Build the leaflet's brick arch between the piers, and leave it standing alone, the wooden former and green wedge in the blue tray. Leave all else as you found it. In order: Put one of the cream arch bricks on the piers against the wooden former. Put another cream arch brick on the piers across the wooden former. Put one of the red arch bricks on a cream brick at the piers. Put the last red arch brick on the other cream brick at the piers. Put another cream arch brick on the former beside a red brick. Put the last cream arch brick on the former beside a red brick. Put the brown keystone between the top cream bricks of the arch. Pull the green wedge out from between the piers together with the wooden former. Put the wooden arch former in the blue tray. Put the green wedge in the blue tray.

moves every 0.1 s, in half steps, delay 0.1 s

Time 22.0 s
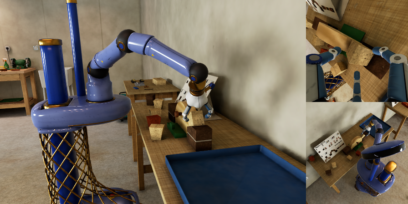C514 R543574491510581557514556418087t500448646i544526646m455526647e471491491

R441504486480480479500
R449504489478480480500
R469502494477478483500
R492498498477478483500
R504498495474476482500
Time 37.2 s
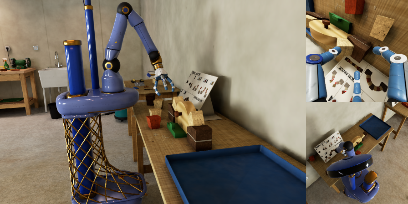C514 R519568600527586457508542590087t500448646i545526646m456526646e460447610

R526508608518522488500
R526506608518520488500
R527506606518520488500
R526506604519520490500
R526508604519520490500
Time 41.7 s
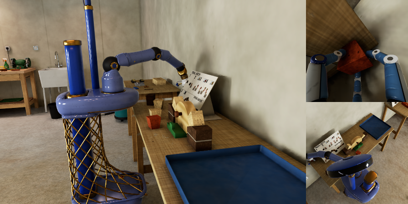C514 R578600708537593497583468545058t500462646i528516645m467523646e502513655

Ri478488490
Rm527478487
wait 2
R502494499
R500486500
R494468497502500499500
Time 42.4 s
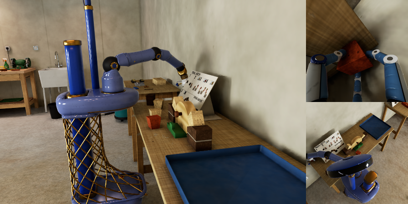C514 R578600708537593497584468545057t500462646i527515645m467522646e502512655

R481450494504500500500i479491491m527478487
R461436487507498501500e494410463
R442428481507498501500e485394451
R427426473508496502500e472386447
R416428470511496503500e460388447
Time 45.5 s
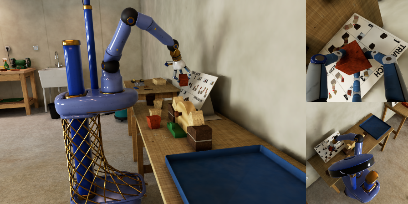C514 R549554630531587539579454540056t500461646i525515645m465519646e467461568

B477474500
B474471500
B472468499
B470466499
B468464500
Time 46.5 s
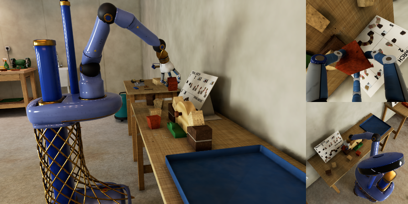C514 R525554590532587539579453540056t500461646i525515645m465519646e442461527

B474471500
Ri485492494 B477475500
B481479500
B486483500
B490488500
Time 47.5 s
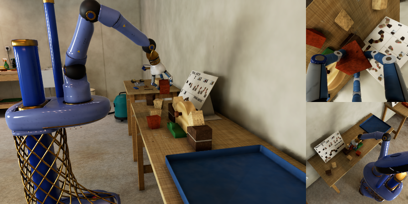C514 R514554571531587539579454540056t500461646i525515645m465519646e432461510

R503496489t499525491i486493494m530478485
R511498478503500501500
R521498459506498499500
R530496438509498500500
R542494417509496500500
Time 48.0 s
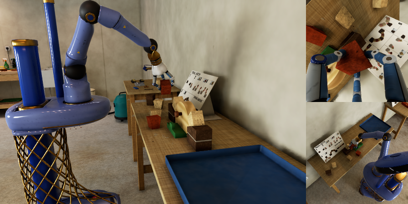C514 R517554565531586541579452539056t500461646i526515645m466520646e433466503

R549494406511496499500
R551494400512496501500
R551492400512498501500
R549492406511498499500
R546494412511496499500i486494495m528476486e520568465
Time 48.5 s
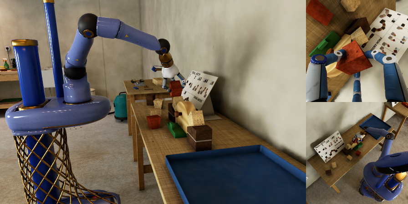C514 R531552539529581551578449537056t500461646i526515645m466520646e436483488

R544504413511496499500
R545516410512498498500
R543528416512498498500
R536536424511498499500
R526536443509498500500
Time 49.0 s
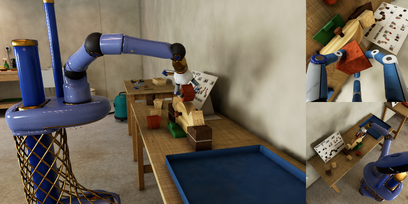C514 R542556516527574561576445534056t500461646i526515645m466520646e445503483

R517532464506498499500
R509522484504500500500
R504512495504500500500
R500504500502500499500
hold
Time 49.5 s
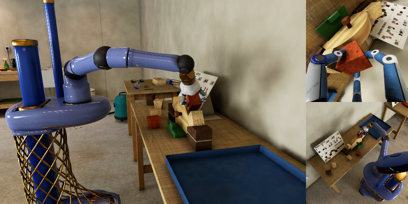C514 R545563509526571566576443531056t500461646i526515645m466520646e450511484

hold
R500496500
Rt499525491i487495495m527476486
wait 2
R500500500
R499504498498500501500
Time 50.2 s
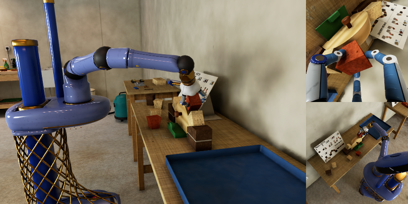C514 R545563509526571565576443531056t500461646i526515645m466520646e450511484

R500506496
R499506494499498503500
R499506494499498503500
R499506494497498504500
R499506494
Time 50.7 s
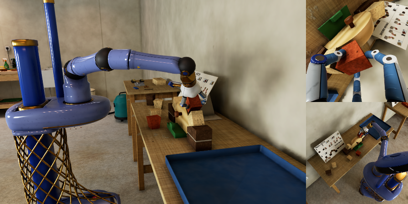C514 R545566508524573564577445533056t500461646i526515645m466520646e452512486

R498508496499500503500
R498506496499500503500
R500506496499498503500
R500506496
R500506496
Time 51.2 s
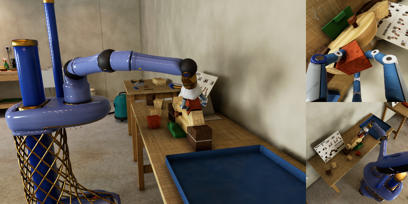C514 R545568507521574564578447534056t500461646i526515645m466520646e453514487

R499506498
R499506498
R499506498
R500506496t499523492i488495496m526476487
R500498500
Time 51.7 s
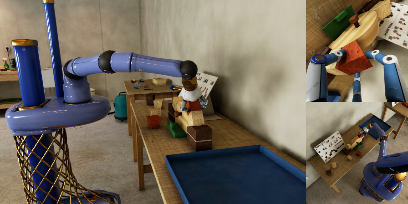C514 R545570506522574564578447534056t500462646i526516645m466521646e454515487

R500496500
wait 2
Rt499524492
hold
R499500498t499518495i490496497m522484492
Rt500506499i497498499m507493498
Rt500499500i501500500m499500500
Rt500499500i501500500m499500500
Rt500498500i501501500m499500500
Rt500498500i502501500m499500500
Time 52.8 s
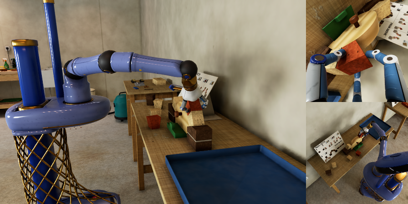C514 R545569506522574564578447534062t500459646i529517646m464522646e454515487

Rt500494500i506504500m495501500
Rt500494500i511506500m494502500
Rt500496500
Rt500500501i506503501m499500501
Rm502499501
hold
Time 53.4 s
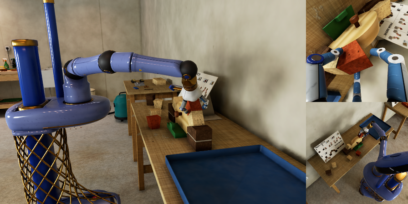C514 R545569506522574564578447534076t500455647i539523647m460523647e454515487

hold
hold
R500492500497502499500t500497500i502501500m498501500
R500482500493502499500t500494500i505503500m495503500
R498470501490504498500
R496458502486506499500
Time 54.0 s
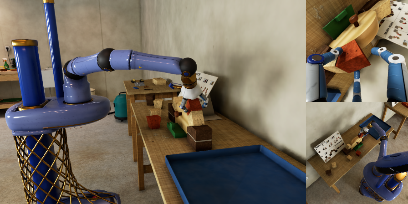C514 R545566506523576560578448535084t500450647i543525647m457525647e452510487

R489448517481506499500
R480446538478506498500
R466454559478508496500
R455466572479510495500
R445490570480508497500
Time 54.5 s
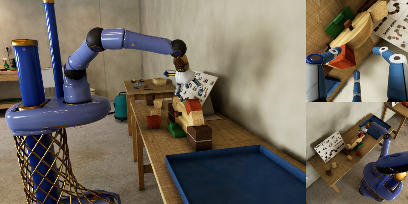C514 R539554517530585543579453539086t500449647i544526647m456526647e440486488

R439516560478508498500e452426525
R430542547478508498500e457434530
R421556540480508497500
R418556542479508495500
R416550547478508496500
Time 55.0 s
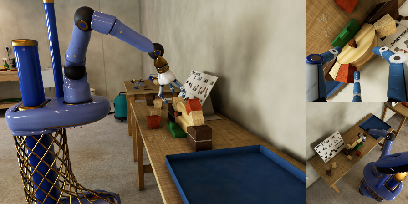C514 R520565529537590522580457541086t500449647i544526647m456526647e429467499

R413546553478508498500
R414540555480508497500
R436526541485506497500
R460516526490504498500
R473514517491504500500
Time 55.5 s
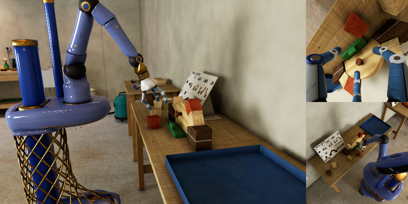C514 R501574541541591506581460543086t500449647i544526647m456526647e428452528

R474514516491502500500
R474512519493502499500
R473514517493504499500
R475514518493504499500
R476516519492504498500
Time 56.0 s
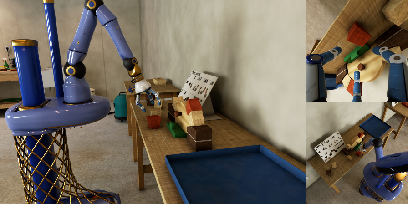C514 R494578545542591500582462543086t500449647i544526647m456526647e429450549

R477518517490504498500
R482518517489504497500
R486518512490504498500
R495512507493502499500
R499508503
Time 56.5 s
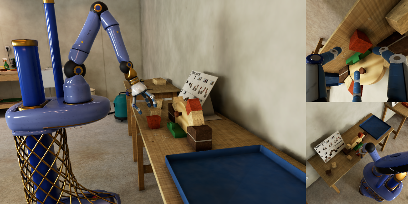C514 R490582549544590492583464543086t500449647i544526647m456526647e429453568

hold
hold
hold
hold
R503506501499500498500
R505518502
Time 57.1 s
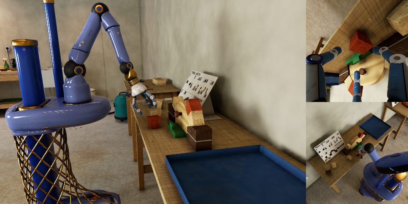C514 R490583549544589491583463543086t500449647i544526647m456526647e430454570

R514534504
R519548506
R522556507
R522556507t500503500i498498500m502499500
R519548506t500508500i493496500m507496500
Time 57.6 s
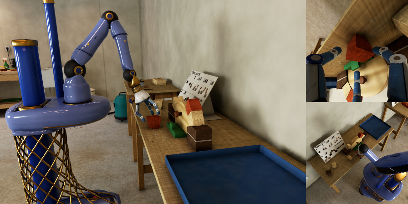C514 R495596550544589491583463543086t500449647i544526647m456526647e443466579

R514540506t500512500i490494500m510494500
R509526504t500512500i490494500m510494500
R505512502t500511500i490494500m511494500
Rt500502499i496498499m503498499
Rt500509496i485492495m513493495
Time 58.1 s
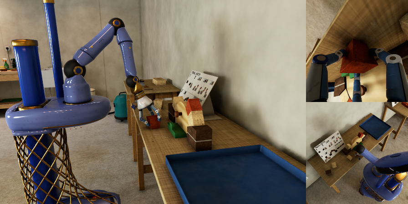C514 R497602551544589491582463543063t500462647i536521647m466519647e448472582

R502502499t500519493i473485490m524487490
Rt500522492i469483487m528485487
Rm527486489
hold
Ri470483488m526488490
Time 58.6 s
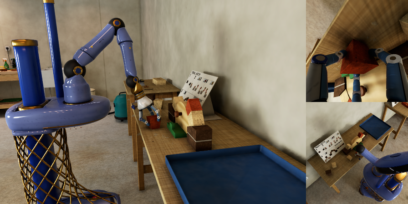C514 R497602551544589491582463543058t500464645i535520646m468517646e448472581

R500496500497496499500
R500490500496492500500
R498480501492486502500m526489489
R498468501488482504500
R503460501485476506500
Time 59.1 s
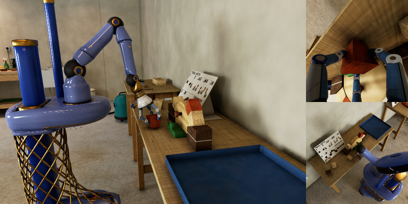C514 R497599551544589491578467553058t500464645i535519646m469516645e445469581

R509450504483472507500m526490490
R519444510482470509500
R525440514482470509500
R533438514482468509500
R535438515482468509500
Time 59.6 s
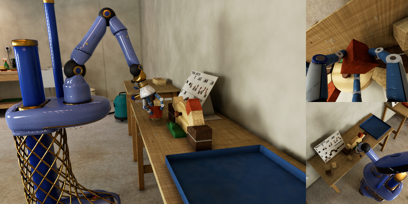C514 R502584554540591487562484577058t500465645i536519646m470517645e437457569

R537436514481468508500
R535436515484468508500
R535438518485470510500
R536442517485470510500
R542448516484468508500
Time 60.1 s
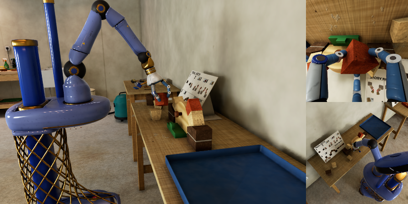C514 R512568558536592483537502593058t500465645i536519646m470517645e434453555

R550454512484468508500t500519494i468483487m526490490
R559466509485468510500
R565476506485468510500
R568484504485468510500
R564490502485468510500
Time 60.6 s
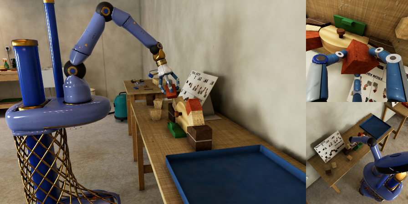C514 R528560560532593480507519598058t500465645i536519646m470518645e442458552

R553498501485468510500
R540506503487470509500
R524510503489474508500i467484486
R511514503490476507500
R504512503493484504500
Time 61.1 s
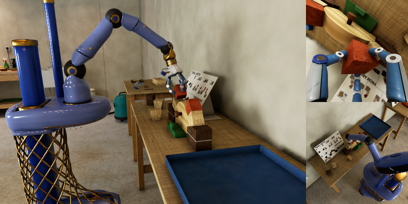C514 R537562561529593477479530593058t500466645i536519646m470518645e452465552

R501506502496490502500
R498502501
hold
Rt501517494i466484485m525489490
hold
hold
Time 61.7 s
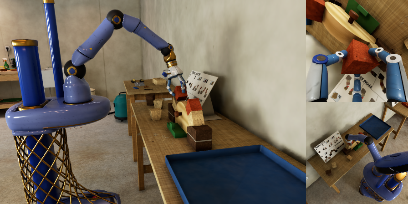C514 R537563561529593476475531592058t500466645i536519646m470518645e452466552

R498500501
R498504501498502501500
R499506503
R499508503501502502500
R499508503501502502500
R500508500500504500500
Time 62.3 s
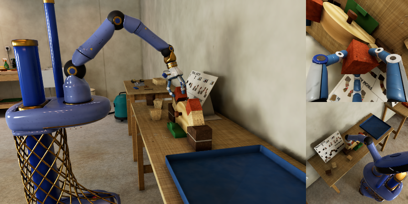C514 R537566562528593476476531592058t500466645i536519646m470518645e454467553

R501508502t501517495i465484485m525490491
R499508503499502503500
R499508503499502503500
R499508503500502500500
R497508504500502500500
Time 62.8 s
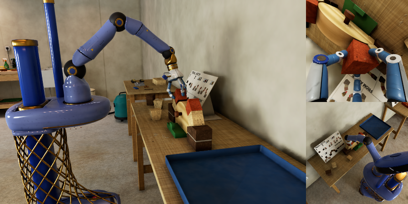C514 R537569562526593475478531592058t500466646i535520646m469519646e455469554

R497508504501502502500
R499506503
R499506503500502500500
R499506503
R499506503
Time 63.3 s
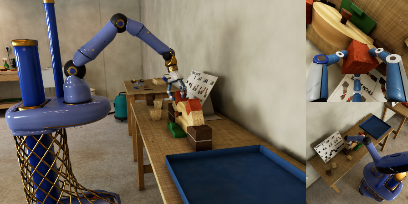C514 R537571563525593474479531593058t500466646i536520646m469519646e457470555

R500496500
Rt501516495i467485486
Rt501516495i466485485
hold
hold
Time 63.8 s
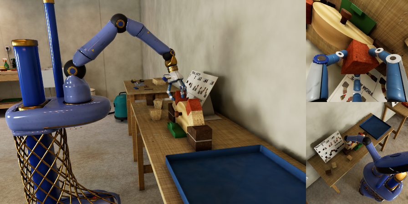C514 R537571563525593474479531593058t500466646i535520646m469518646e456470555

hold
R498498501
R497500504
R497502506
R498504508
R500498500
R499496498t501516495m525491491
hold
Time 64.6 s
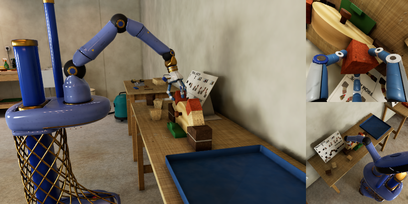C514 R537571563525593474479531593058t500465646i535519646m469518646e456470555

hold
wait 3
R501500497502498499500
R502502495
R501504493
R499506494
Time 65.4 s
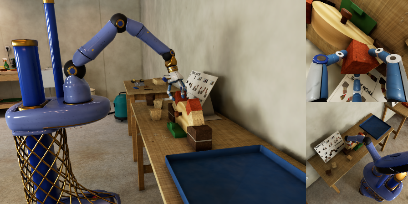C514 R537571562526593475478530593058t500465646i535520646m469518646e456470554

R500498500
Rt501515495m525492491
hold
R498498501
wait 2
R500500500t501509497i478491493m515495496
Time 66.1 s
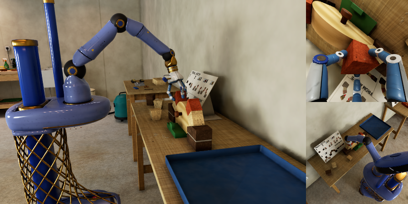C514 R537571562526593475479531593058t500465646i535520646m469518646e456470554

Rt500502500i496498500m503499500
Rt500499500i501500500m499500500
Rt500498500i501500500m499501500
Rt500498500i501501500m499501500
Rt500498500i501501500m499501500
Rt500493500i504503500m495503500
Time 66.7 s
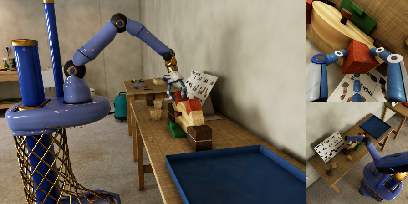C514 R537571562526593475479530593064t500462646i538521646m466519646e456470554

Ri504504500m495503500
Ri503502500
Rt500497500i499500500
hold
Rt500499501
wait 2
R498492501t500495500i503502500m495503500
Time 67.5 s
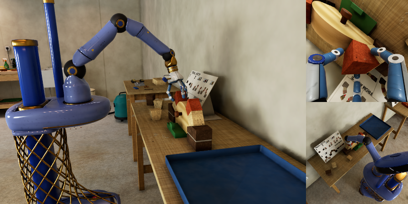C514 R537571562526593475479530593074t500455647i540523646m462522646e456470554

R498484501t500494500i505503500m494504500
R496470502500502500500
R493462504502504499500t500497500
R478464501505508497500
R461474496507514496500
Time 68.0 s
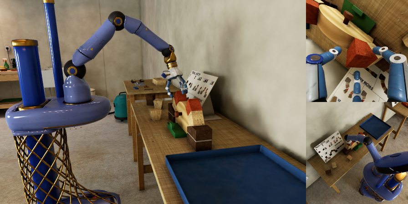C514 R535564563526594476482529594086t500449647i544526646m456526646e452465553

R448490501510522493500
R443506512513530491500
R448514535515532490500
R460514556515534490500
R468512576518534491500
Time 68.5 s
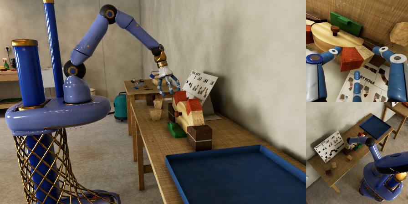C514 R522565570529594480510518598087t500448647i545526646m456526646e443458557

R476510586518534491500
R478510591518534491500
R478512591518534491500
R478512591519534492500
R480510590519534492500
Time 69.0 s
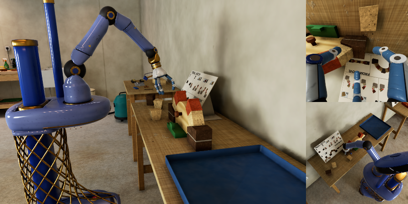C514 R515568594532594486541499591087t500448647i545526646m456526646e441460568

R480510590519532492500
R478510591519532492500
R478510591519534492500
R478510591519534492500
R478510591519534492500
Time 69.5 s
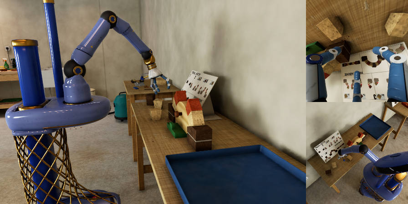C514 R510571619535593492567481572087t500448647i545526646m456526646e438464582

R477510589521532493500
R478512591521532493500
R480512590520534494500
R478510591520532496500
R480510590522532495500
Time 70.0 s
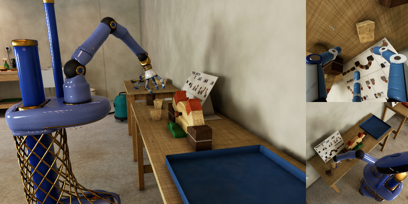C514 R504574644538593497584467543087t500448647i545526646m456526646e434470595

R480510590522532495500
R480510590522532495500
R478510587520532496500
R480510577520532496500
R487512548523532497500
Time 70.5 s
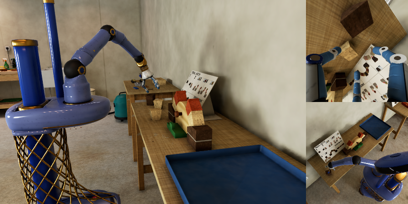C514 R498576667541591503591459508087t500448647i545526646m456526646e429480608

R495512512523532497500
R502510470523532497500
R506512440522532499500
R511516435521528500500
R514518445518524499500
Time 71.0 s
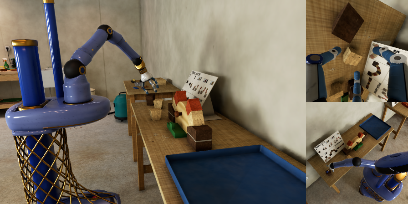C514 R499580660544589509587460473087t500448647i545526646m456526646e426476607

R510516468511516499500
R506512486506510499500
R503508494
hold
hold
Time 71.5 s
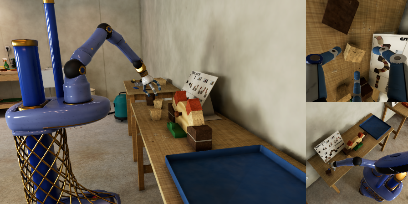C514 R501583655545588511584461463087t500448647i545526646m456526646e426476606

hold
hold
R502508499
R504518495
R510532493
R514546488498502501500
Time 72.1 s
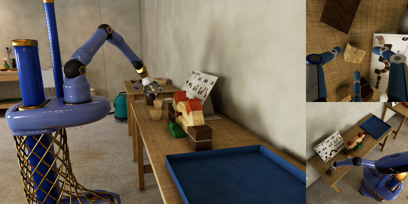C514 R502587654545588511584461463087t500448647i545526646m456526646e427478607

R517554489
R518554491t500503500i497498500m503498500
R517546493t500508500i493496500m507495500
R513538495t500512500i489494500m510494500
R510524497t500512500i490494500m510494500
